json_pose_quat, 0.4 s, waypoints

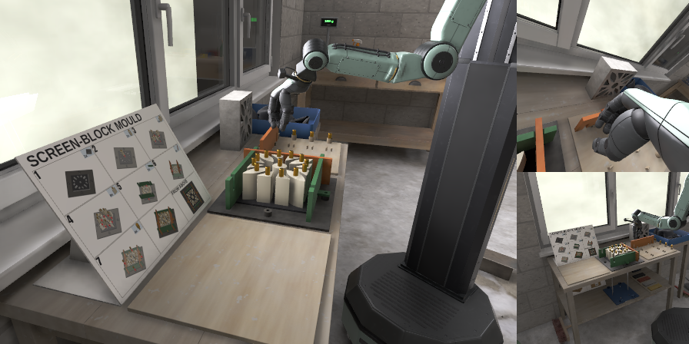R 443 -407 156, 9 1 -100, -23 -97 -3, 19, tips 19 37 149, 31 75 150, 8 75 150, -13 48 79. Base. Camera 1216 416 466, -59 -71 -40, -77 63 2
{"arm": {"position": [0.443, -0.407, 0.156], "rotation": [0.010, -0.992, 0.118, -0.046], "gripper": 0.019, "thumb": [0.019, 0.037, 0.149], "index": [0.031, 0.075, 0.150], "middle": [0.008, 0.075, 0.150], "ring": [-0.013, 0.048, 0.079]}, "base": [0.000, 0.000, 0.000]}

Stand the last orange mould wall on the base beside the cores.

{"arm": {"position": [0.401, -0.481, 0.151], "rotation": [0.016, -0.992, -0.122, -0.020], "gripper": 0.021, "thumb": [0.019, 0.036, 0.149], "index": [0.031, 0.077, 0.150], "middle": [0.008, 0.076, 0.150], "ring": [-0.013, 0.048, 0.080]}}
